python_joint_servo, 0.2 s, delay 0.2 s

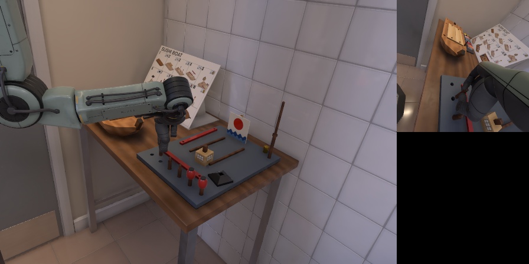R joints 7 -2 101 37 -94 -81, 446 82 911, 0 0 -100, 19 98 0, 0, tips 22 41 128, 24 68 131, 8 54 76, -13 50 68. Torso joints 820. Base. Camera 230 -644 1372, 38 80 -46, 92 -37 10
arm.servo_j([0.116, -0.041, 1.765, 0.643, -1.647, -1.421])
arm.gripper.move(0.000)
arm.move_thumb(0.022, 0.041, 0.128)
arm.move_index(0.024, 0.068, 0.131)
arm.move_middle(0.008, 0.054, 0.076)
arm.move_ring(-0.013, 0.050, 0.068)
torso.move(0.820)
base.move(0.000, 0.000, 0.000)

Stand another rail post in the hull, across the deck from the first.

arm.servo_j([-0.030, -0.061, 1.944, 0.653, -1.759, -1.301])
arm.move_thumb(0.023, 0.045, 0.127)
arm.move_index(0.025, 0.064, 0.129)
arm.move_middle(0.008, 0.053, 0.077)
arm.move_ring(-0.013, 0.052, 0.067)
